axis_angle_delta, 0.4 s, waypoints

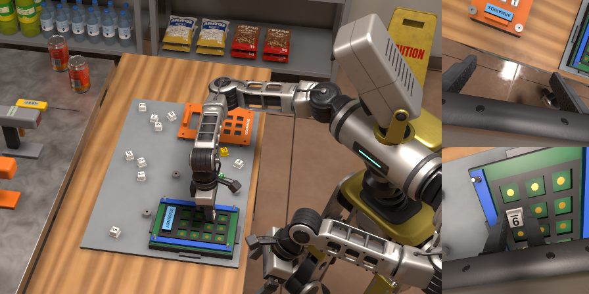R 414 -260 56, -8 9 -99, 71 70 0, 25. L 540 64 234, 33 -27 -90, -64 -77 0, 110. Base. Camera 1146 654 1472, -45 -55 -70, -79 61 3

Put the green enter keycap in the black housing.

right position: -0.1 0.0 2.7
left position: 0.0 0.0 0.0
base: 0.0 0.0 0.0
